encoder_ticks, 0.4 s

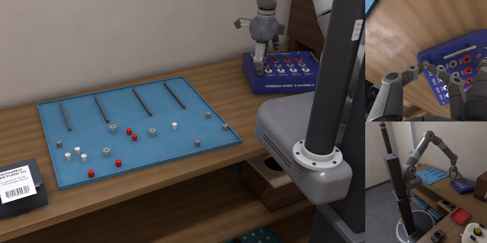R joints -4 38 -18 102 3 47 6, 614 -102 912, 3 -3 -100, 77 -64 4, 7, tips 0 -17 175, 30 123 159, 0 13 176, -30 125 157. Torso joints 787. Base. Camera -567 600 1549, 79 -28 -55, -33 -94 0
1997,2483,1838,3207,2087,2580,2112,7,0,-17,175,30,123,159,0,13,176,-30,125,157,787,0,0,2048

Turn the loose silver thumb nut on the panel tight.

1994,2494,1834,3207,2099,2571,2132,0,0,-17,176,30,125,158,0,12,177,-30,124,157,787,0,0,2048
